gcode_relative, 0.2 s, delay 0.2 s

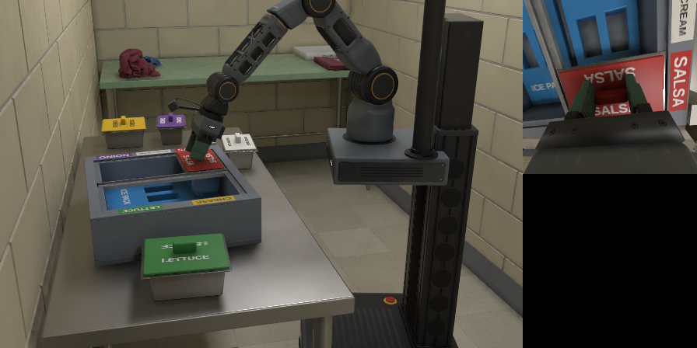R 556 214 146, 40 14 -91, 34 -94 0, 48. Base. Camera 319 1732 639, 4 -94 -34, -100 -4 -1

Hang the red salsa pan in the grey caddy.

G91 G1 X0.0 Y0.0 Z1.0 A0.0 B0.0 C0.0 S73.8
